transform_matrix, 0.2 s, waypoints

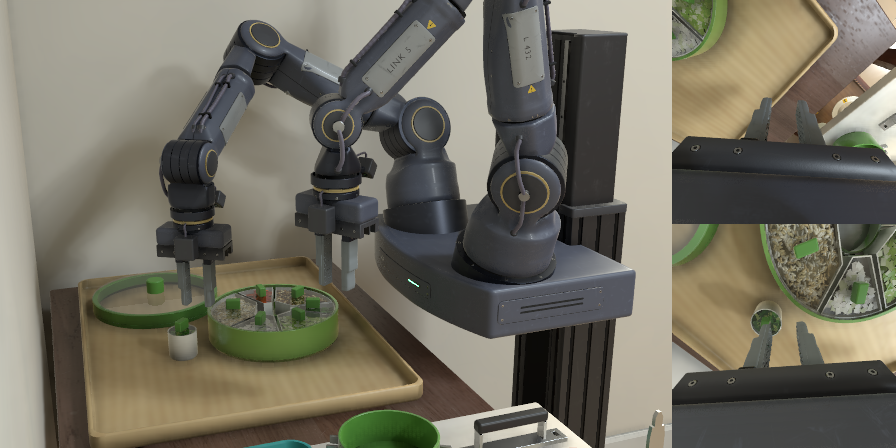R 523 -21 108, -1 0 -100, -85 53 1, 28. L 362 200 195, 0 0 -100, -57 82 0, 28. Base. Camera 728 1247 595, -32 -91 -28, -94 33 -1
right matrix: -0.526 -0.851 -0.006 0.523 -0.851 0.526 0.002 -0.021 0.001 0.006 -1.000 0.108; gripper: 0.028
left matrix: -0.820 -0.573 0.000 0.362 -0.573 0.820 -0.001 0.200 0.000 -0.001 -1.000 0.195; gripper: 0.028
base: 0.000 0.000 0.000

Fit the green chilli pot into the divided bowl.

right matrix: -0.652 -0.758 0.002 0.550 -0.758 0.652 0.000 -0.026 -0.001 -0.002 -1.000 0.104
left matrix: -0.820 -0.573 0.000 0.362 -0.573 0.820 0.000 0.200 0.000 0.000 -1.000 0.195
